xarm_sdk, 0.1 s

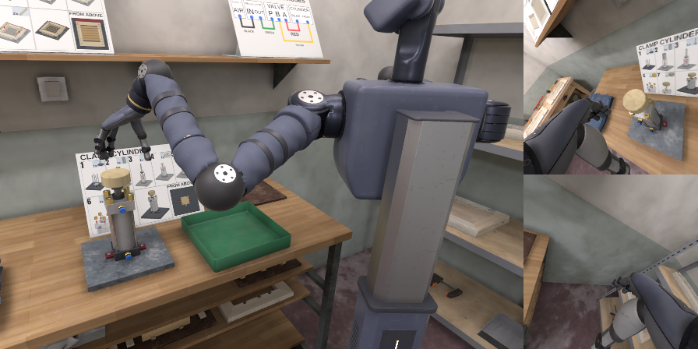R 521 -94 368, 0 0 -100, 100 -7 0, 96, tips 15 -12 123, 21 106 124, 4 106 125, -13 107 122, -28 104 102. L 48 678 377, -3 -2 -100, -21 -98 3, 92, tips 15 7 124, 21 -100 125, 4 -101 125, -12 -101 122, -28 -100 105. Camera -750 363 647, 93 -3 -37, -2 -100 4
right.set_servo_cartesian([521.4, -94.4, 368.2, 179.9, 0.0, 86.2])
right.set_gripper_position(850)
right.move_thumb(14.9, -12.0, 123.1)
right.move_index(21.1, 105.6, 124.2)
right.move_middle(3.9, 106.3, 125.3)
right.move_ring(-12.5, 106.7, 121.6)
right.move_little(-28.2, 104.4, 102.2)
left.set_servo_cartesian([48.4, 678.0, 377.1, 178.3, 1.2, -12.2])
left.set_gripper_position(815)
left.move_thumb(15.1, 6.7, 124.1)
left.move_index(20.6, -99.9, 125.0)
left.move_middle(3.7, -100.8, 125.1)
left.move_ring(-12.2, -101.4, 121.5)
left.move_little(-27.9, -100.0, 104.6)

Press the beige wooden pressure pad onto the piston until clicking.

finish()
